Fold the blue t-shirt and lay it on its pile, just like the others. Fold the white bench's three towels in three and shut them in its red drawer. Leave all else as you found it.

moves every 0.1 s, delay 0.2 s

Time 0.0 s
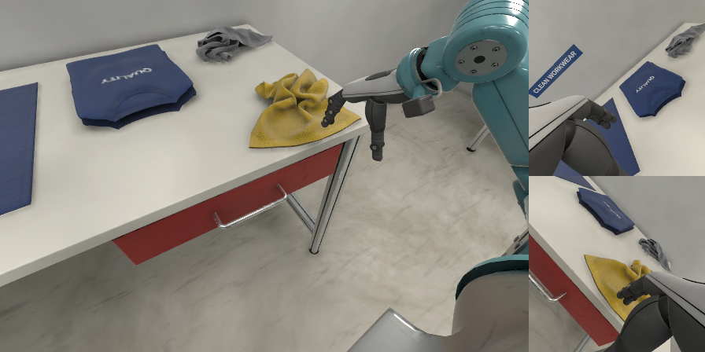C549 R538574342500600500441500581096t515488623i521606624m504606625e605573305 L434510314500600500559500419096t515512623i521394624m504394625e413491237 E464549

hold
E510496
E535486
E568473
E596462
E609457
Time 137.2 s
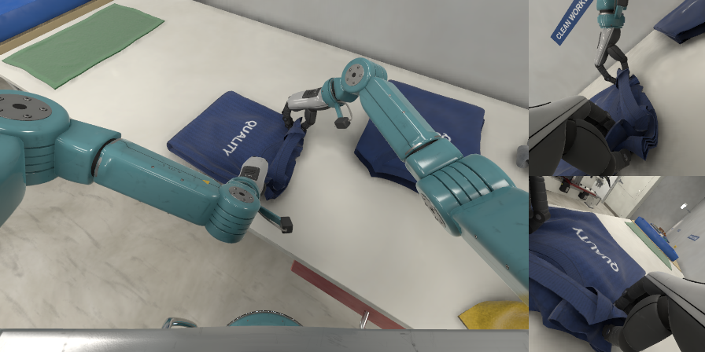C557 R520627373492600504412491546006t516538623i521558624m504558624e570580296 L496629329503597524487524404009t516463622i521440624m504437624e424560305 E500557

L500503502507500499500
L500503501505500499500t501491497i499507498m500503499
L500503501503499499500i500507498m500504499
L500503501502499500500
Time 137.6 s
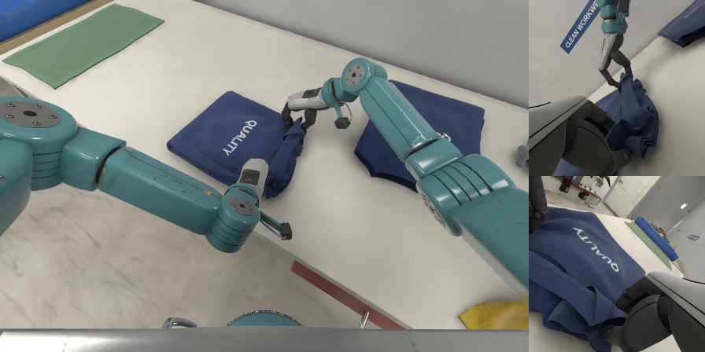C557 R520627373492600504412491546006t516538623i521558624m504558624e570580296 L496629329504594533487533407008t516462622i521440624m504439624e425562304 E500557

hold
hold
Lt501491497
hold
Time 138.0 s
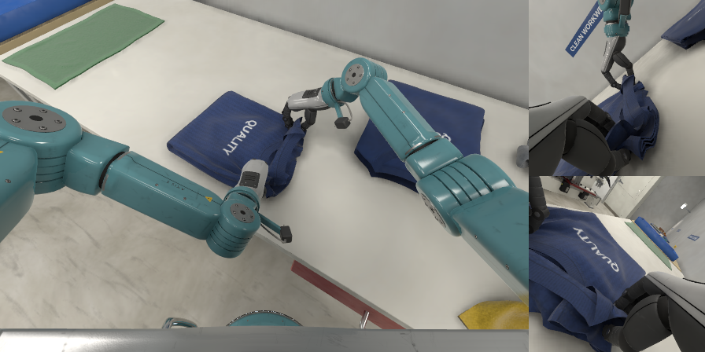C557 R520627373492600504412491546006t516538623i521558624m504558624e570580296 L496629330504593536488537408007t515462622i521441625m504440624e426563304 E500557

hold
hold
Li500507498
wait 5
L499502500
R500500500 L499501500
R500498500 L499499501500500501500t501490497
R500497500 L498496501501500501500e501494502
R500496501501500501500 L498494501501500501500
R500495500 L498492501501500502500i499508498m500504499
R500494500 L497490502502500502500
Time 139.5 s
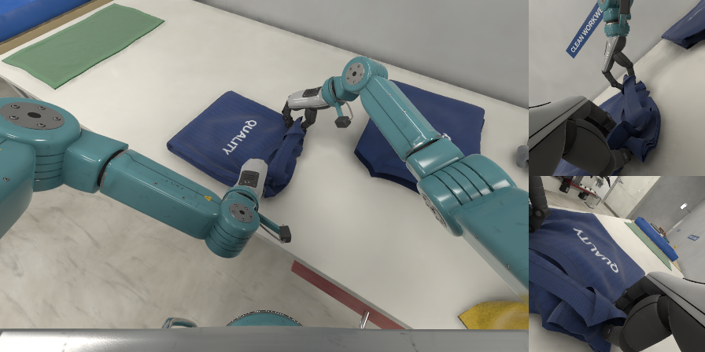C557 R520626373492600504412491546006t516538623i521558624m504558624e570580295 L495628330504593537487537408006t515461622i521441625m504440624e426562304 E500557

R500492500501500501500 L497488502502500502500t501490497i499508497
R500490500501500502500 L497486502502500503500m500504499
R500488500501500502500 L496485503501499504500t501489496
R499487501501500502500 L496484503500498504500i500508497
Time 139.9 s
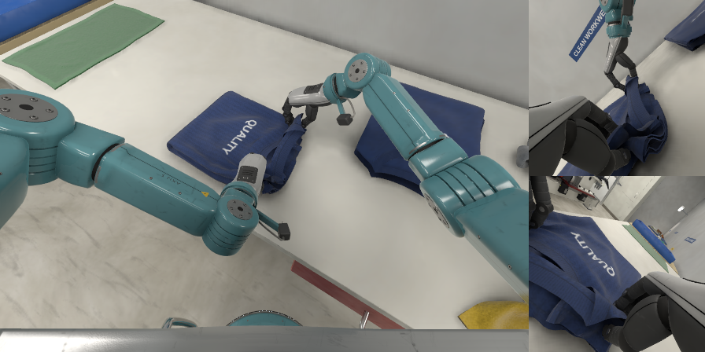C557 R520623373491599506412489546006t516538623i521558624m504558624e571580295 L494623330501592539486539409005t515462623i521442625m504441625e425560305 E500557

R498486501502500502500 L495484503500498504500m500504498e501487504
R497485502502500503500 L495484503499498504500e501486504
R496486503501500503500 L496485503499498504500e500488503
R495486504501500502500 L496486504499498504500e500488503
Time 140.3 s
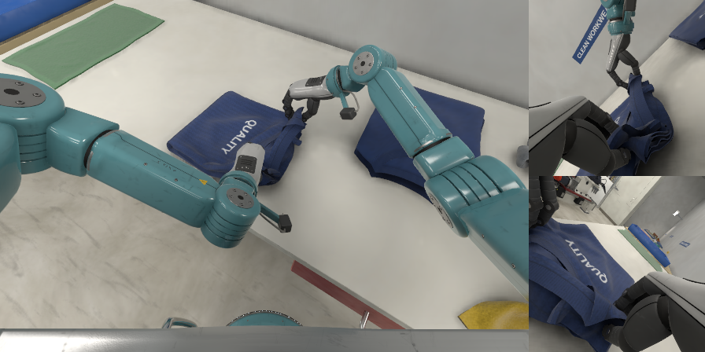C557 R519616373487599508412485545006t516538623i521558624m504558624e573579295 L492616332494592539486538409005t515461623i521442625m504441625e425554307 E500557

R494487503502500502500 L496487504499498504500
R495488503 L497489503499498503500
R496490503501500501500 L497491502499499502500
R496492502501500501500 L497493502499499502500
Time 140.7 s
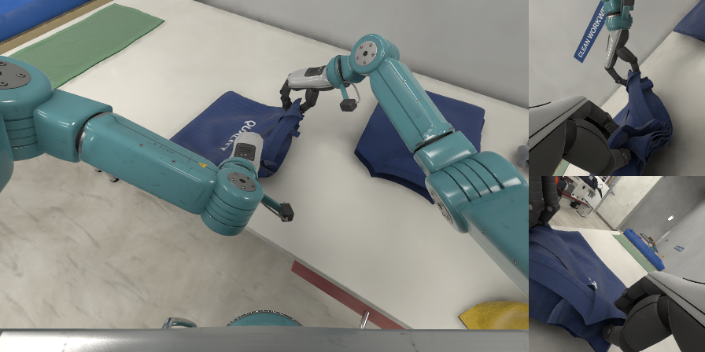C557 R517611375484598510413481545005t516538623i521559624m504558624e572578296 L490611333489592538486536408005t515461623i521442625m504441625e425550307 E500557

R496494502 L498495501
R497494502500500501500 L499496501500499501500
R499496501500500501500 L499497501
R500499500
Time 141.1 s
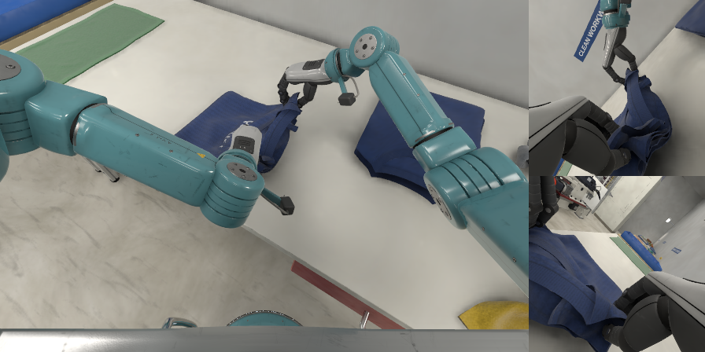C557 R516608376483598511413480545005t516538623i521559624m504559624e572577297 L489608334486592536487535407005t515461623i521442624m504441625e425548308 E500557

hold
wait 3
R499498501 L499498500500500501500
R497495502501501501500 L497495501
R496494502501501502500 L496494502501500502500
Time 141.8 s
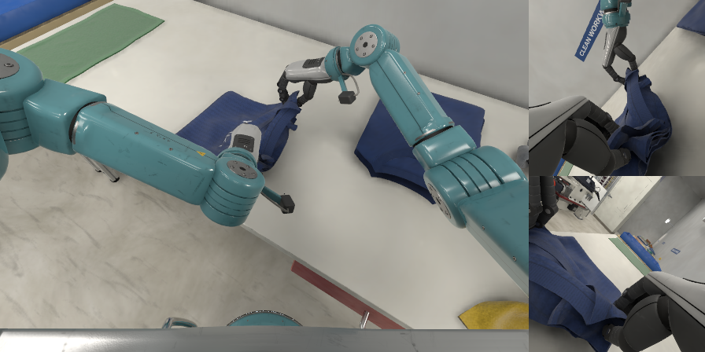C557 R515607376483598511413479545005t516538623i521559624m504559624e571577297 L489607334486592536487535407005t515461623i521442624m504441625e425548308 E500557

R497494502501501502500 L496494502
R497494503501501502500 L497494502501501502500
R496493503502501502500 L496493502
R496493503 L495493503501500502500
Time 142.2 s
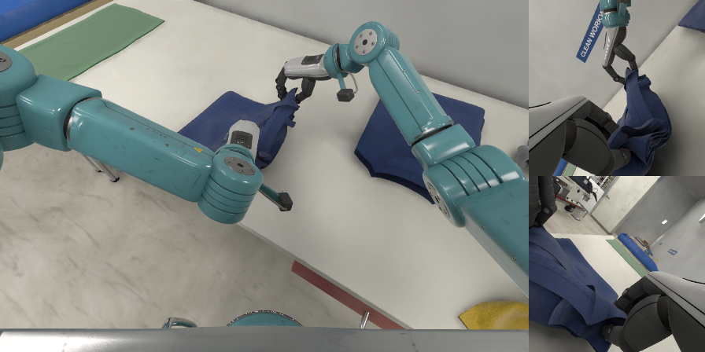C557 R514605377480597513414477546005t516538622i521559624m504559624e571576297 L487605335483591537486535407005t515461623i521442624m504441625e423546308 E500557

R496493503502500502500 L495492503501500502500
R496492503502501502500 L496492503501500503500
R496491503502501502500 L496491503
R496490503502501503500 L495490504501501503500
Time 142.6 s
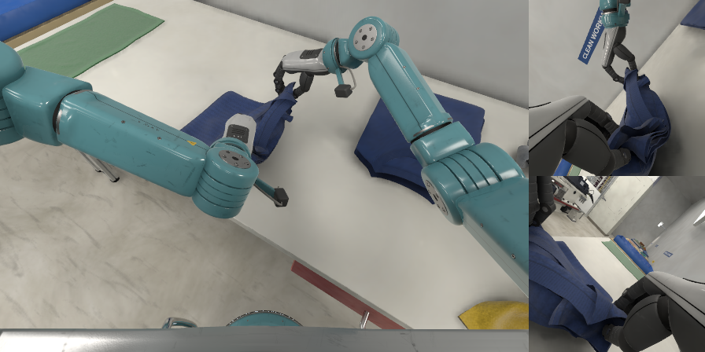C557 R512602378478596515415473546005t516538622i521559624m504559624e570576298 L485602336481590539484536408005t515461623i521442624m504441625e422544308 E500557

R496490504502501503500 L494490504501501503500e496488500
R496489504502502503500 L494489504501500503500e497487500
R496488504502502503500 L494488505501500503500
R496487504502501504500 L494487505501501504500
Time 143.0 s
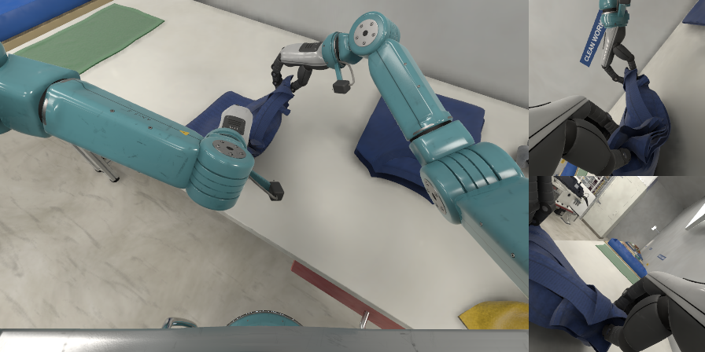C557 R511598380475595518417470546005t516538622i521559624m504559624e570576298 L483598337478589540482537409005t515461623i521442624m504441625e421541308 E500557

R496486505503501504500 L493486506502501504500
R497485505503502504500 L493486506502501504500
R498485504503502504500 L493485507502501504500
R499484504503502504500 L494484507501501504500
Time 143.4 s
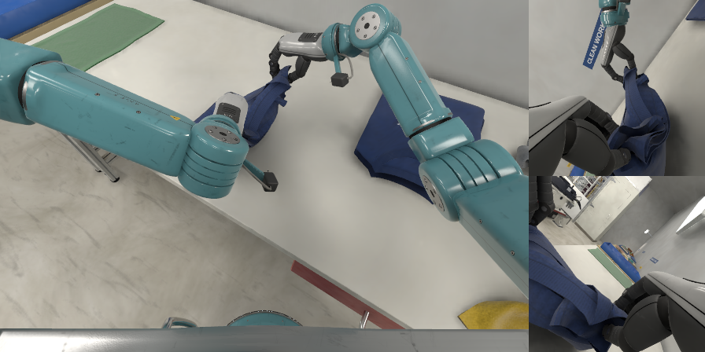C557 R508592382470593522420463547005t516538622i521559624m504559624e569575299 L480592340474587542479538410005t515461623i521442624m504441625e418535307 E500557

R499483504503502505500 L494482507502501504500
R501482503504503505500 L494481507502501505500e496484498
R502481503504504504500 L493481508502502505500e495482497
R503480503504506503500t501510497e510498500 L494480509502503504500
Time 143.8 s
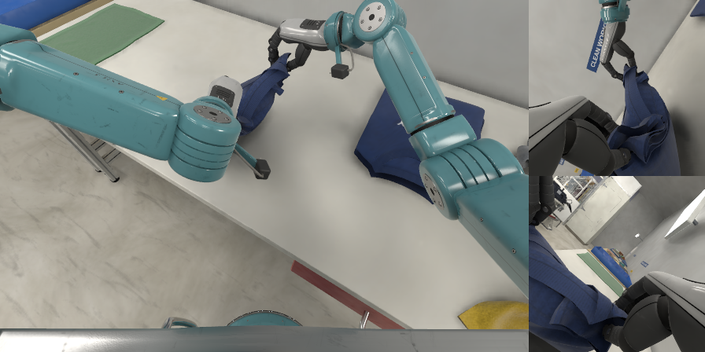C557 R508586384466590526424457548005t516538622i521559624m504559624e569575299 L477586343470584544476538411005t515461623i521442624m504441625e416531306 E500557

R503478503504508503500e511496499 L494479510503505502500
R505477502503508503500 L494477511503506502500
R506478502503508504500 L494477511502506503500
R508477503504509504500 L494476513502506503500
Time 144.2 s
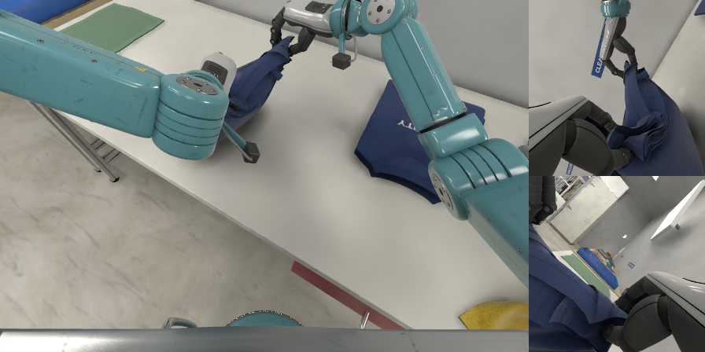C557 R509577385464586535430450551005t516538623i521559624m504559624e572574298 L475577347468581549470540413005t515461623i521442624m504441625e413524304 E500557

R509477503504509503500 L495477514503506502500
R509476502504509503500 L497477514503506502500
R509477501504509503500 L498477515503506503500
R510480500504508503500 L499479514503506503500e494489493
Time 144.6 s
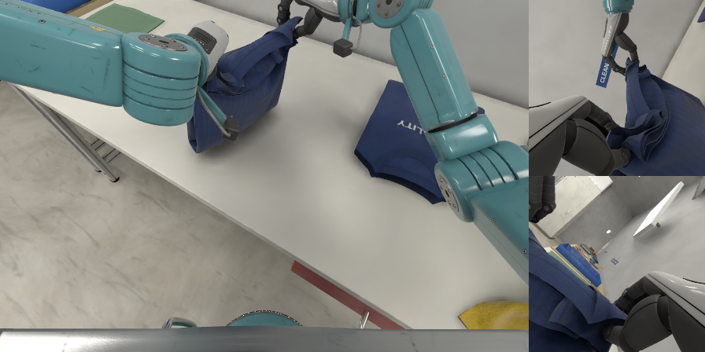C557 R512567387464583543440444557005t516538623i521559624m504559624e574575298 L472567353469578554460541418005t515461623i521442624m504441625e407519300 E500557

R510482499504508503500 L500481513503506502500e493489493
R509484498503509503500 L502483512503507502500
R509485497503509502500 L503485511503507502500
R509487496502509501500 L504487510502507501500
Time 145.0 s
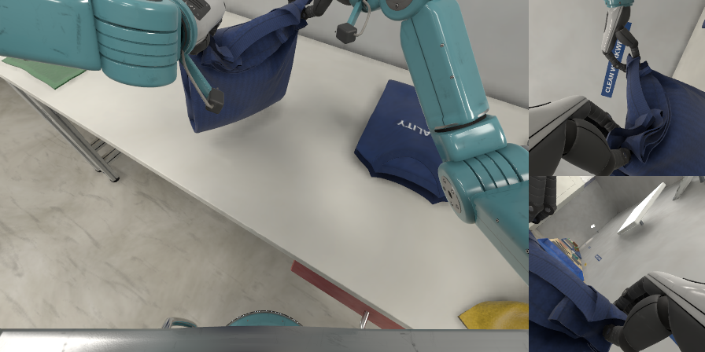C557 R516558387467579552450438561005t515538623i521559624m504559624e575575297 L472558359471575560452543424005t515461623i521442624m504441625e403515297 E500557

R509487495502509501500 L505487509502507500500
R510488494502509501500 L506488508502508499500
R511490494501509500500 L507489508501508499500
R512490494501509500500 L507490508501507499500
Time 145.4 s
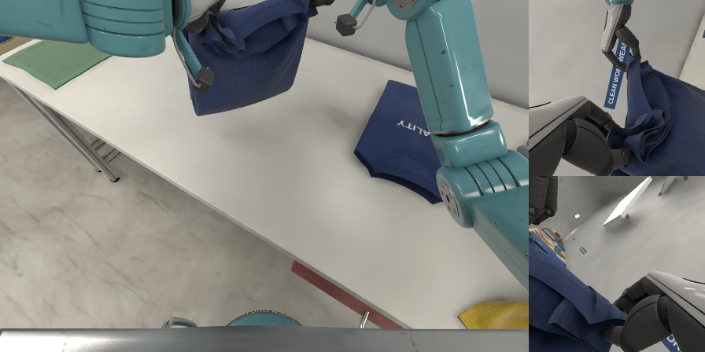C557 R520553386472576559460435564005t515538623i521559624m504559624e575577296 L474552364477572565443544430005t516461623i521442624m504441625e402513296 E500557

R512490494501508500500 L508491507502507499500
R512491493501507500500 L508492506502507499500
R513492493501507500500 L508492506501507499500
R513494493501507500500 L509493506501506499500
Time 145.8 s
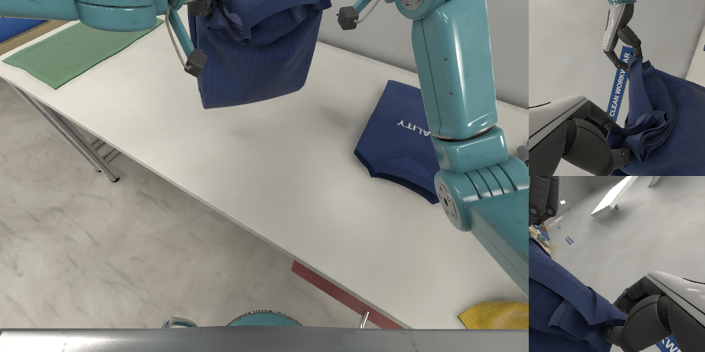C557 R525548384480575563468434568005t515538623i521559624m504559624e575578295 L477548367485571569437546438005t516461623i521442624m504441625e400513295 E500557

R513494494501507500500 L509494505501505500500
R512495494501506500500 L509495504501505500500
R512495494501506500500 L508494504501505499500
R511496494500506500500 L508496504501505499500
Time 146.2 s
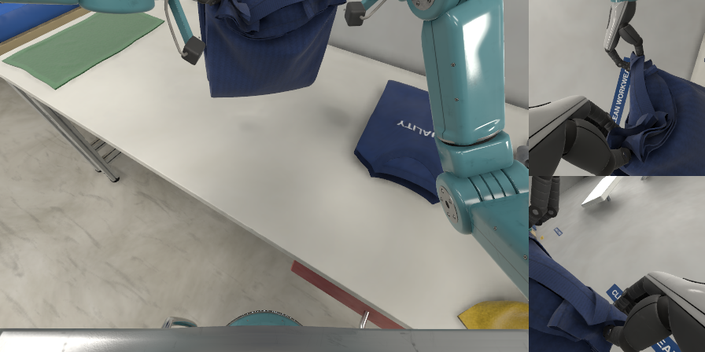C557 R532545381487574566476433570005t515538623i521558624m504559624e576579294 L482545370492570571431548445005t516461623i521442624m504441625e401513296 E500557

R511496494500505500500 L508496503501505500500e504497501
R510497495501504500500 L508497503501504500500e504497501
R510497495501504500500 L508497503501504500500e503498501
R509497495500504501500 L507498502501503499500
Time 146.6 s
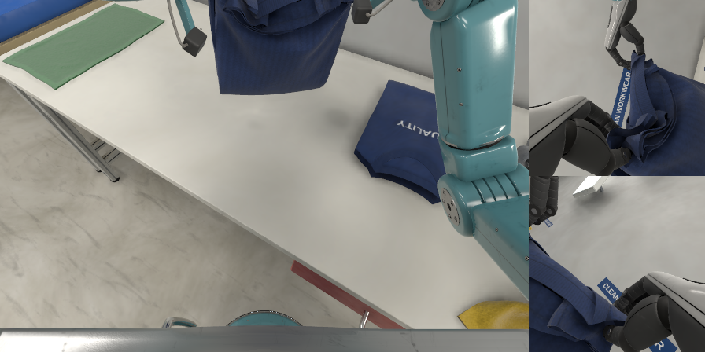C557 R537543378492573568482432571005t515538623i521558624m504559624e577580294 L486543371498569572428549451005t516461623i521442624m504441624e402512296 E500557

R508497495500504501500 L506497502501503499500
R507499496501504500500 L506499502501503500500
R507499497501503500500 L506499502501503500500
R507499497500503500500 L506499502500503500500
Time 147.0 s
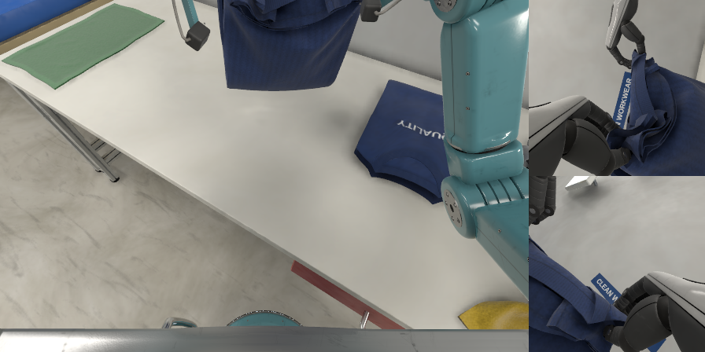C557 R540542376495573568486432572005t514538623i521558624m504559624e578580293 L488542372501569573426550454005t516461623i521442624m504441624e403512297 E500557

R507499496500503500500 L505498502500502500500
R506499496 L505499501501502500500
R506499497500502500500 L505499501501502499500
hold
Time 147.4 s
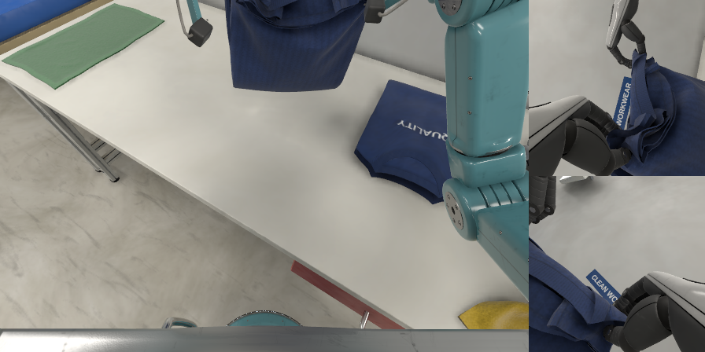C557 R543542375498572569489431572005t514538623i521558624m504559624e579581292 L491541373504568573425550458004t516461623i521442624m504441624e405512297 E500557

L501499500
hold
hold
hold
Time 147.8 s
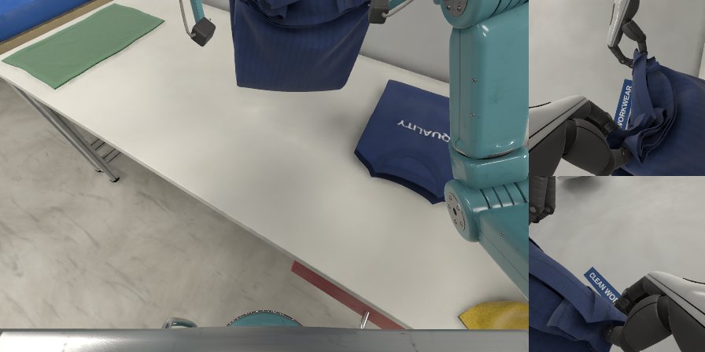C557 R545541374499572569490431572005t514538623i521558624m504559624e579581292 L492541373506568573424551459004t516461623i521442624m504442624e405513298 E500557

hold
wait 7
B500500498
B501500490
L500500500 B501499476
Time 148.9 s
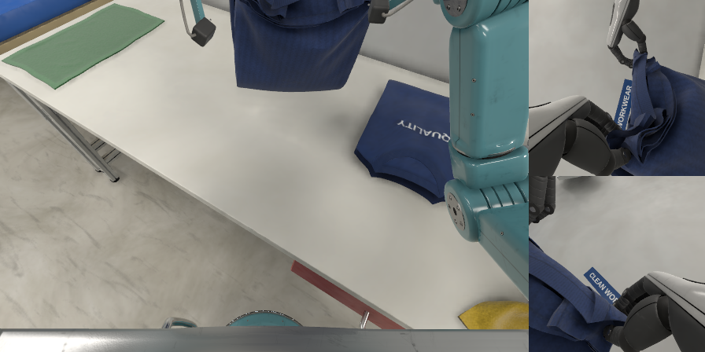C557 R545541374499572569490431572005t514538623i521558624m504559624e579581292 L492541373506568573424551459004t516461623i521442624m504442624e405513298 E500557

R501500500 B501497461
B502496448
B502496439
B502495432
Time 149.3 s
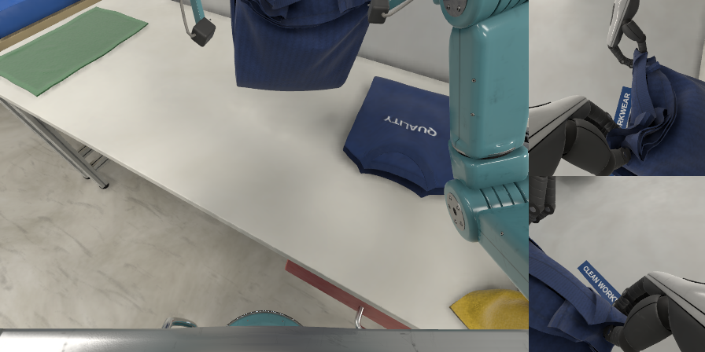C557 R545541374499572569490431572005t514538623i521558624m504559624e581581291 L492541373506568573424551459004t516461623i521442624m504442624e407513300 E500557

B503495429
B503495429
B502495432
B502496439
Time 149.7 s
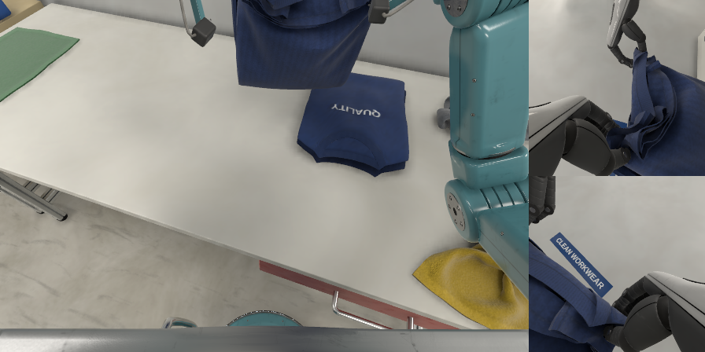C557 R545541374499572569490431572005t514538623i521558624m504559624e579581292 L492541373506568573424551459004t516461623i521442624m504442624e405513298 E500557

B502497449
B501498462
B500498476
B500499490
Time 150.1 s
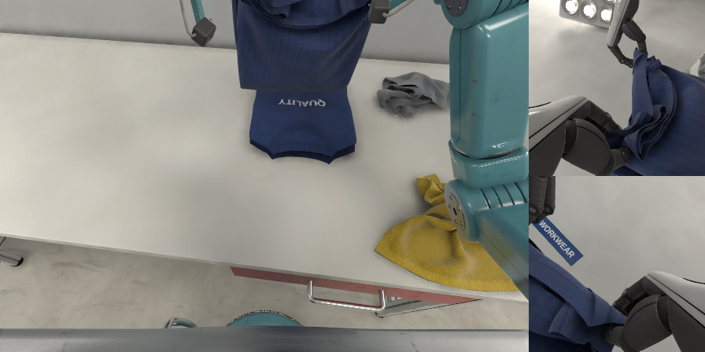C557 R545541374499572569490431572005t514538623i521558624m504559624e579581292 L492541373506568573424551459004t516461623i521442624m504442624e405513298 E500557

R500499499501501500500
R499500500
hold
hold
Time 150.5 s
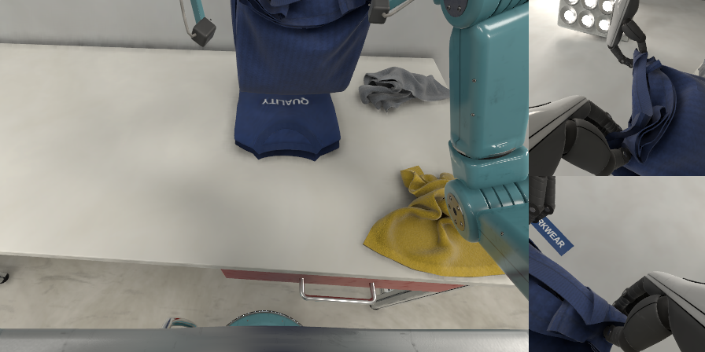C557 R545541374499572569491431572005t514538623i521558624m504559624e579581292 L492541373506568573424551459004t516461623i521442624m504442624e405513298 E500557

hold
hold
hold
hold
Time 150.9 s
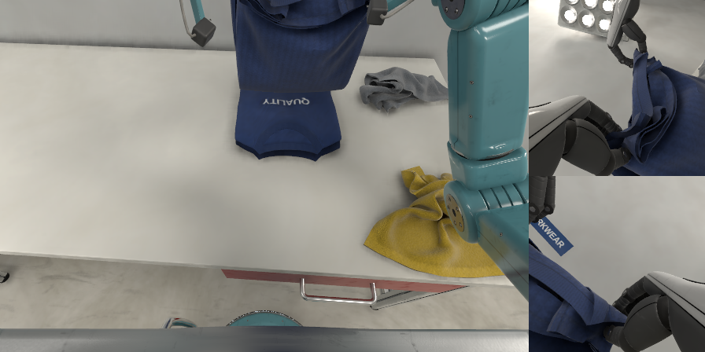C557 R545541374500572570491431571005t514538623i521558624m504559624e579581292 L492541373506568573424551459004t516461623i521442624m504442624e405513298 E500557

E500498
E500483
E500459
E500440
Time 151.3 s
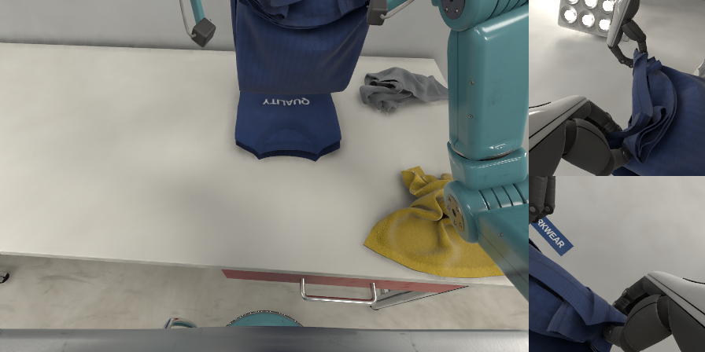C557 R545541374500572570491431571005t514538623i521558624m504559624e579581292 L492541373506568573424551459004t516461623i521442624m504442624e405513298 E500557

E500440
E500459
hold
hold
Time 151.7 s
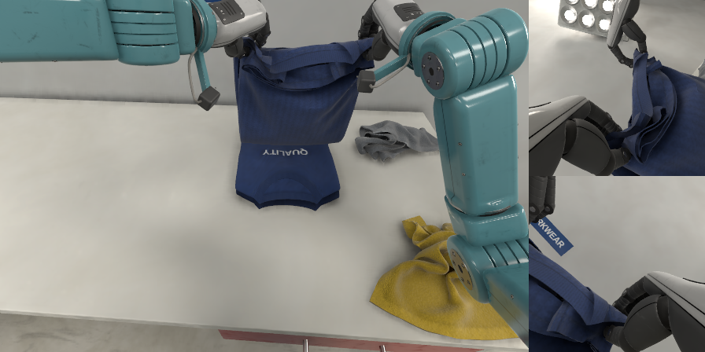C546 R545545371500572570491431571005t514538623i521558624m504559624e579585289 L492545371506568573424551459004t516461623i521442624m504442624e405516295 E500546

hold
hold
hold
hold
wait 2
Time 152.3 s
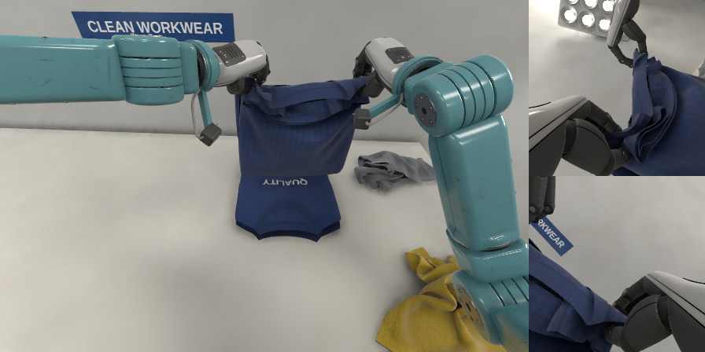C542 R545546370500572570491431571005t514538623i521558624m504559624e579586288 L492546370506568573424551459004t516461623i521442624m504442624e405517294 E500541

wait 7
R500500502 L500500502
R500501504 L499501505
R499501506501500499500 L499501506501499499500
R499501507 L499501507
R499500507501499500500 L499501507501499499500
R499501508501499500500 L499501508
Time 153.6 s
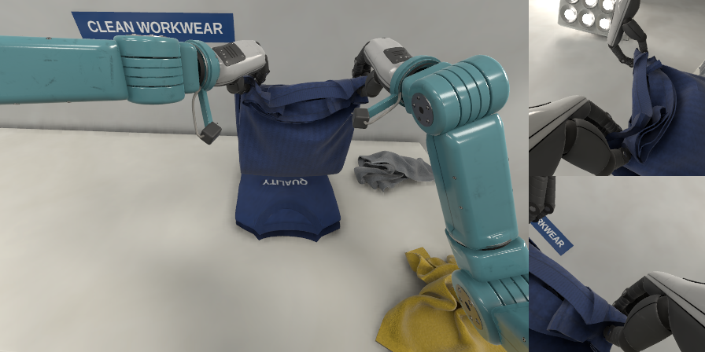C542 R545546372500571570490430571005t514538623i521558624m504559624e579586289 L492546372506567574425552459004t516461623i521442624m504442624e406519295 E500541

R499501509502499499500 L499501509501499499500
R499502510 L499502510502499499500
R499502511 L499503512502499498500
R499503513501499499500 L499502513502499498500
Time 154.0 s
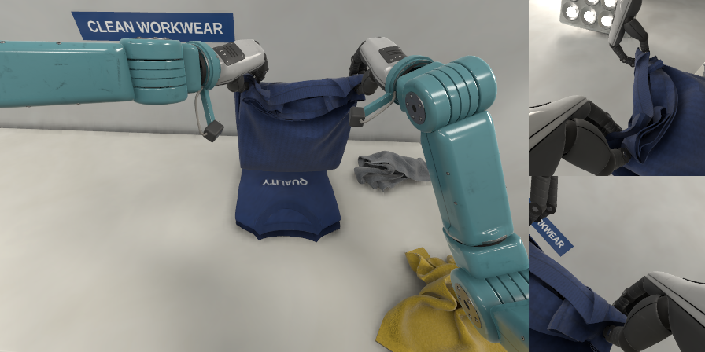C542 R544547376500570571489429570005t514538623i521558624m504559624e578585289 L492546375506566575426553459004t516461623i521442624m504442624e406520296 E500541

R499503514502499499500 L499502515502499498500
R499503515503499499500 L499503516502498499500
R499503517503499499500 L498504517502498498500
R499504518502499499500 L498504518502498498500
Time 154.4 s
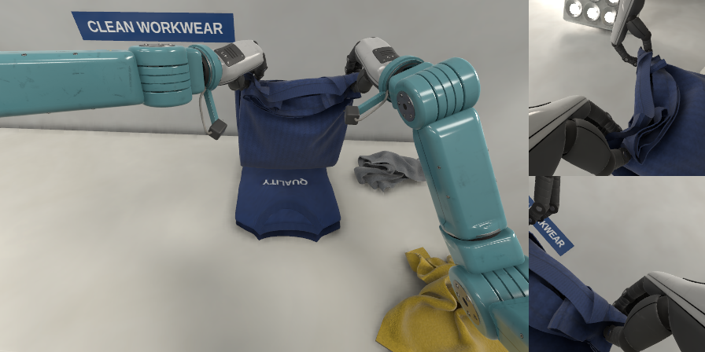C542 R544548381500569572487428569005t514538623i521558624m504559624e578585290 L491547381507564577428556459004t516461623i521442624m504442624e408524298 E500541

R499504519502499499500 L499505520503498498500
R499504520503499498500 L499505520503498498500e510510506
R500505520503499498500 L499505521503498497500
R500505520503499499500 L499505521503498497500
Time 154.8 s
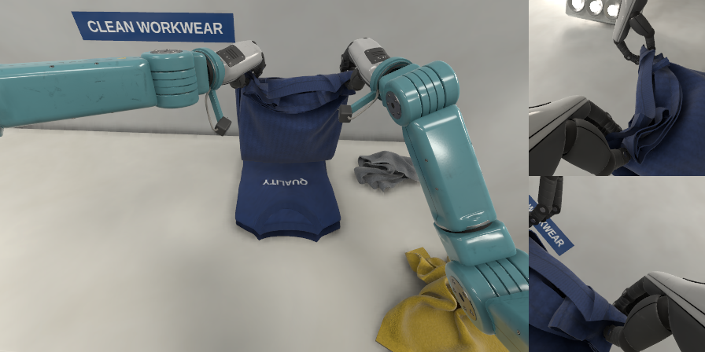C542 R543549389500567574485426566005t514538623i521558624m504559624e577583291 L491549389506562579431559459004t516461623i521442624m504442624e411529300 E500541

R499505521503499499500 L499505521502498498500
R499506521 L499505521502498498500
R500506520502499499500 L500506520503498497500
R500506519 L500507520503498497500
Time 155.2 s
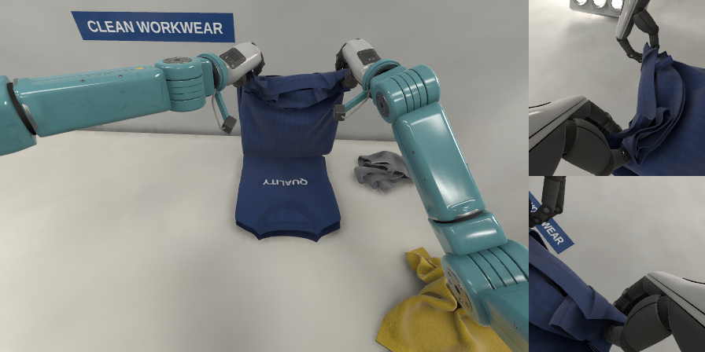C542 R543552399500564577482424563005t514538623i521558624m504559624e574580294 L490551399506558581434563459004t516461623i521442624m504442624e417535303 E500541

R500507519502500500500 L500507519502498498500
R500506518503500500500 L500506518502498498500
R500506517 L499506517502499498500
R500506516502500499500 L500505516502499498500
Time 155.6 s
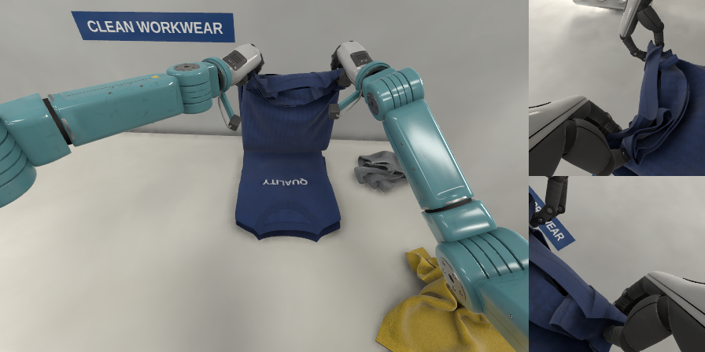C542 R543555407500562579481423561005t514538623i521558624m504559624e572577296 L490554407505556583438567459004t515461622i521442624m504442624e424542305 E500541

R500506514 L500505515502498498500
R500506513501499500500 L501505513502498498500
R500504512502499500500 L500504512
R500504510 L500504510501499499500
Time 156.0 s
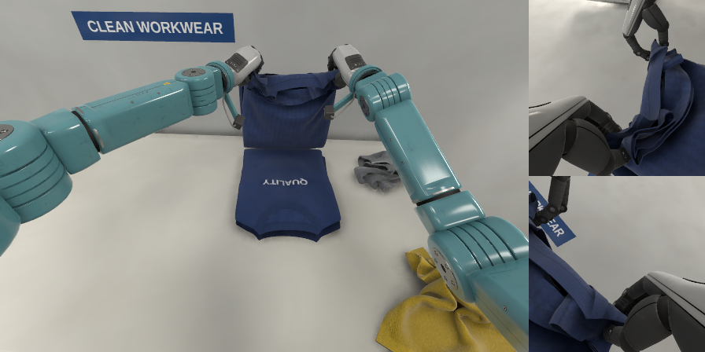C542 R543557414501560580480421559005t514538623i521558624m504559624e569574298 L490557414505553584441570459004t515461622i521442624m504442624e431547306 E500541

R500503509 L500504509501499498500
R500503508501500500500 L501504508
R501503507 L500502507501499499500
R501502506501500499500 L500502506
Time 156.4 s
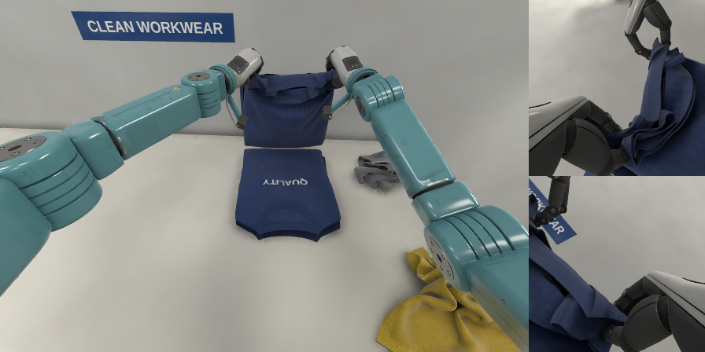C542 R543559419500559581480421557005t514538623i521558624m504559624e567571300 L490559419506552585443572460004t515461622i521442624m504442624e438550306 E500541

R500502505 L500502506501499499500
R500503505 L500502505
L500503503
R500500501
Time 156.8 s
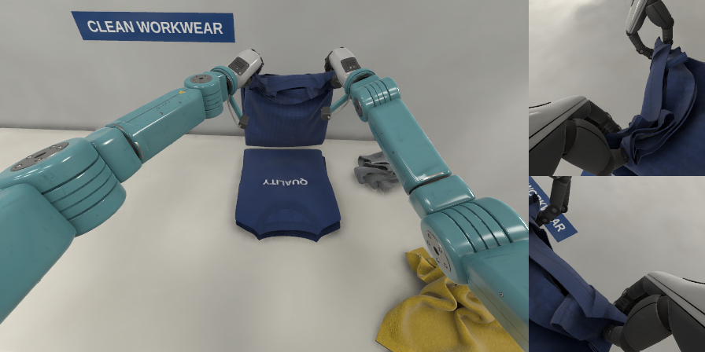C542 R543560421501558582479420557005t514538623i521558624m504559624e566569301 L491559421505552586444573460004t515461622i521442624m504442624e443551306 E500541

hold
hold
hold
hold
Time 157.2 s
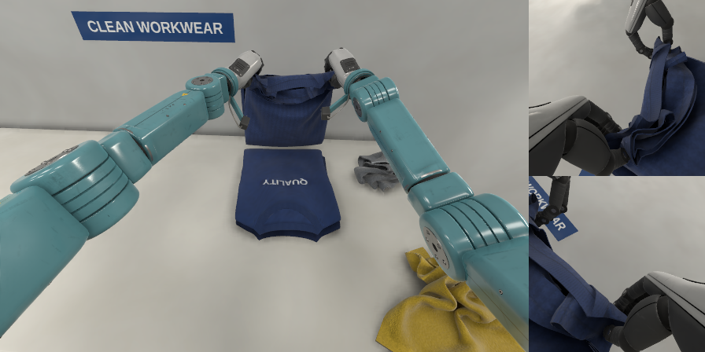C542 R543560422501558582479420557005t514538623i521558624m504559624e566568301 L491560422505551586444573460004t515461622i521442624m504442624e446552305 E500541

L499498500
hold
hold
hold
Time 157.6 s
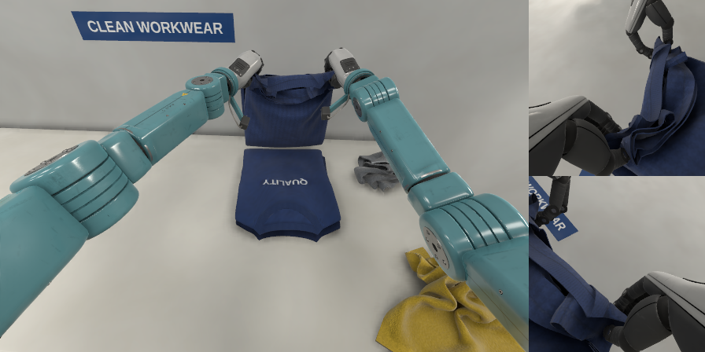C542 R543560422501558582479420557005t514538623i521558624m504559624e566568301 L490560422505551586444573460004t515461622i521442624m504442624e446551305 E500541

hold
hold
hold
hold
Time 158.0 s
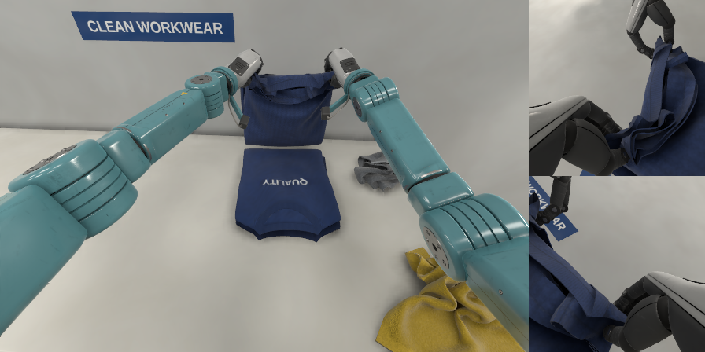C542 R543560422501558582479420557005t514538623i521558624m504559624e566568301 L490560422505551586444573460004t515461622i521442624m504442624e446551305 E500541

hold
hold
hold
hold
